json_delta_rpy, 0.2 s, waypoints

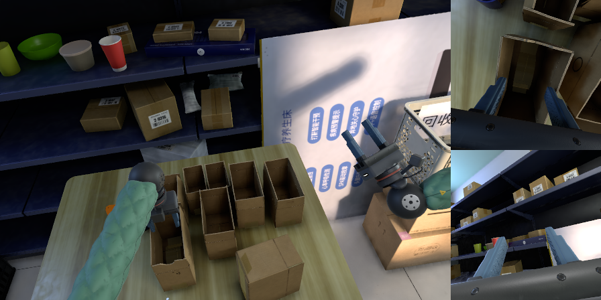R 689 297 420, 67 55 50, 64 -77 0, 62. L 513 820 180, 0 0 -100, 33 -94 0, 62. Camera 25 492 979, 70 17 -69, 15 -99 -9

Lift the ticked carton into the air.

{"right": {"position": {"x": -0.3, "y": 0.5, "z": 0.1}}, "left": {"position": {"x": 0.3, "y": -1.0, "z": 30.1}, "rotation": {"roll": 0.0, "pitch": 0.0, "yaw": 0.5}}}
